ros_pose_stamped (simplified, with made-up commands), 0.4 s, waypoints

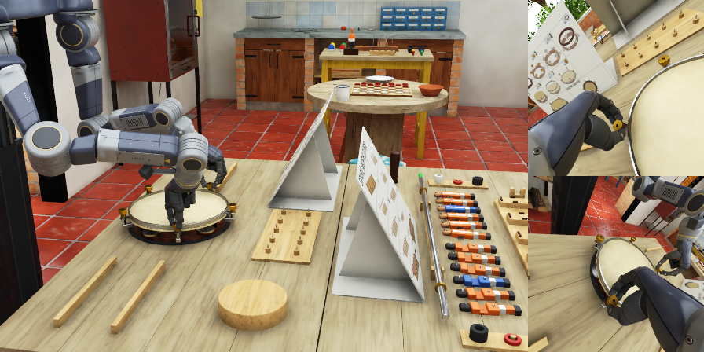R 486 -148 71, 0 -1 -100, -58 82 0, 14, tips 15 32 124, 24 62 125, 6 61 125, -10 40 60, -21 39 54. L 486 138 70, -1 0 -100, -98 -20 1, 14, tips 16 -32 124, 23 -59 124, 6 -61 125, -9 -40 59, -21 -39 53. Base. Camera 963 -1412 654, -19 93 -33, 98 20 -1
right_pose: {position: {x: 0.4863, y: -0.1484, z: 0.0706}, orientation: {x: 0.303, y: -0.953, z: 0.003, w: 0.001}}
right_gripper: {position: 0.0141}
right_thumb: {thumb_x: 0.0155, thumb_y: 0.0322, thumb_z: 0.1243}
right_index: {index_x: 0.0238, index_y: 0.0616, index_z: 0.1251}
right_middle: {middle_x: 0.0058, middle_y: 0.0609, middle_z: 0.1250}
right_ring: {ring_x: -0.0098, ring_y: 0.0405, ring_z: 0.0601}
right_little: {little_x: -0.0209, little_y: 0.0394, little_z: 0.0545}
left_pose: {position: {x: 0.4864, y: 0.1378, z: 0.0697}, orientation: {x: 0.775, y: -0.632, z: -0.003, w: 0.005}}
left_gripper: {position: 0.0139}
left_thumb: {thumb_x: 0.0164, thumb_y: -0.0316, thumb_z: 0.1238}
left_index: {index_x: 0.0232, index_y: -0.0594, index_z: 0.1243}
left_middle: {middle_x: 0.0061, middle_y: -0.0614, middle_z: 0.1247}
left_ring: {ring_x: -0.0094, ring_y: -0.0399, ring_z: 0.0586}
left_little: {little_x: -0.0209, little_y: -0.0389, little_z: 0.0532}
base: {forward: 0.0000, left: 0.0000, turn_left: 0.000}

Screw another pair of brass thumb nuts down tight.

right_pose: {position: {x: 0.4859, y: -0.1477, z: 0.0700}, orientation: {x: -0.082, y: -0.997, z: 0.003, w: 0.002}}
right_gripper: {position: 0.0004}
right_thumb: {thumb_x: 0.0160, thumb_y: 0.0459, thumb_z: 0.1202}
right_index: {index_x: 0.0223, index_y: 0.0545, index_z: 0.1229}
right_middle: {middle_x: 0.0058, middle_y: 0.0551, middle_z: 0.1229}
right_ring: {ring_x: -0.0098, ring_y: 0.0410, ring_z: 0.0574}
right_little: {little_x: -0.0210, little_y: 0.0404, little_z: 0.0521}
left_pose: {position: {x: 0.4886, y: 0.1381, z: 0.0701}, orientation: {x: 0.476, y: -0.880, z: 0.000, w: 0.003}}
left_gripper: {position: 0.0000}
left_thumb: {thumb_x: 0.0160, thumb_y: -0.0497, thumb_z: 0.1172}
left_index: {index_x: 0.0223, index_y: -0.0553, index_z: 0.1229}
left_middle: {middle_x: 0.0060, middle_y: -0.0535, middle_z: 0.1215}
left_ring: {ring_x: -0.0099, ring_y: -0.0413, ring_z: 0.0565}
left_little: {little_x: -0.0209, little_y: -0.0399, little_z: 0.0522}
base: {forward: 0.0000, left: 0.0001, turn_left: 0.000}
